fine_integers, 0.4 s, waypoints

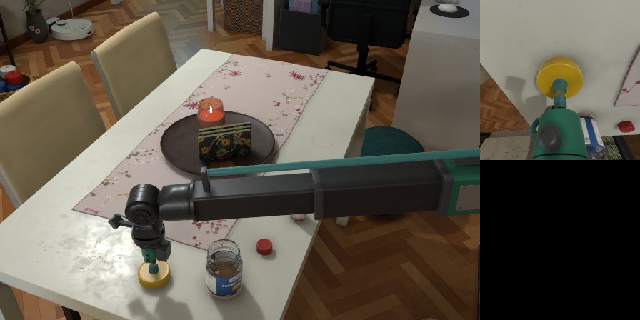R 899 340 770, 0 0 -100, 10 -100 0, 0. Camera 453 943 1607, 30 -75 -59, -93 -37 0
89933,33964,77009,-31364,-1545,28,0

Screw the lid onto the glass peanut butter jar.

89786,33969,77936,-31360,-1543,-3,0
